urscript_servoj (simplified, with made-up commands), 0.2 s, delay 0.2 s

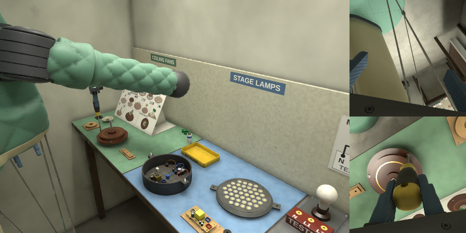R joints 69 21 -86 115 71 -95 131, 570 103 208, -1 1 -100, 61 79 0, 31. L joints -42 33 6 132 71 -85 42, 244 278 -8, -16 -65 -74, 51 -70 50, 110. Torso joints 869. Base. Camera -295 -895 679, 79 46 -41, 50 -87 -2
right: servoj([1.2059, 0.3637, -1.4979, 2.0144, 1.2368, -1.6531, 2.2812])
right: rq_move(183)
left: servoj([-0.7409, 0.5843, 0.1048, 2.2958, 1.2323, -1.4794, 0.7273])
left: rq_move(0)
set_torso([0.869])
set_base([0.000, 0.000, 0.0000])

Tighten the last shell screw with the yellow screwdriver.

right: servoj([1.2730, 0.3628, -1.5399, 2.0199, 1.2908, -1.6201, 1.7650])
right: rq_move(205)
left: servoj([-0.7418, 0.5842, 0.1051, 2.2959, 1.2322, -1.4789, 0.7265])
set_base([0.000, 0.000, 0.0001])
